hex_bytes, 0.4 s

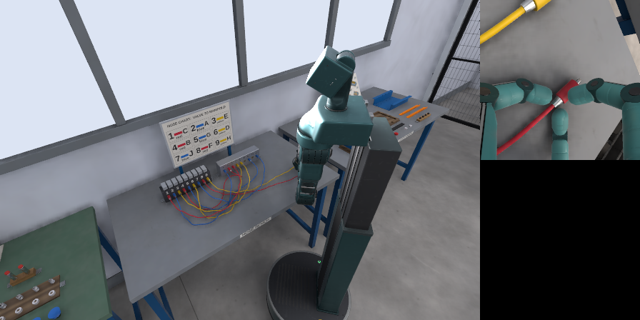R 359 1023 1142, 50 83 24, 74 -28 -61, 21, tips 0 -19 136, 16 9 136, -16 9 136. Base. Camera 1030, -5 62 79, 100 8 0

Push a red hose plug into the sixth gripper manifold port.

801802807800800800EE180084580080F80180083D7DB7FD800800800
